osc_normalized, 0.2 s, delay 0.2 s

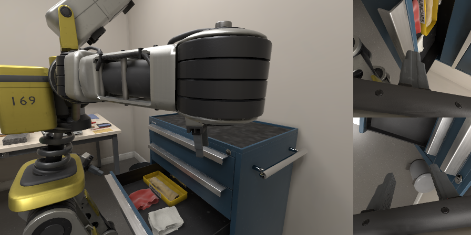R 348 -269 420, 17 1 -98, 83 54 15, 56. L 129 254 153, 71 -47 -52, 42 -31 85, 0. Base. Camera 8 -626 614, 55 81 -20, 83 -56 0

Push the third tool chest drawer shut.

[0.000, 0.000, 0.000, 0.000, 0.000, 0.000, -0.02, -0.019, -0.016, -0.144, 0.000, 0.000, 0.000, 1.00, 0.000, 0.000, 0.000]
